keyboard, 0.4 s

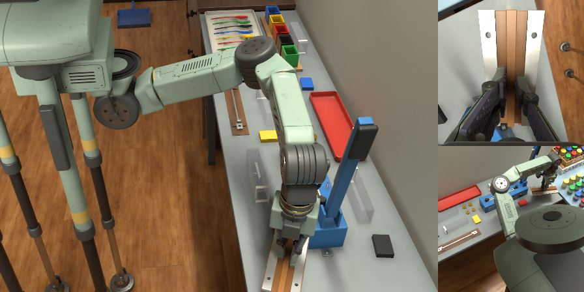R 146 819 616, 0 100 1, -97 0 26, 11. Base. Camera 921, 0 66 76, 100 -1 0

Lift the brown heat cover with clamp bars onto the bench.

> f53 s8 e1 x11
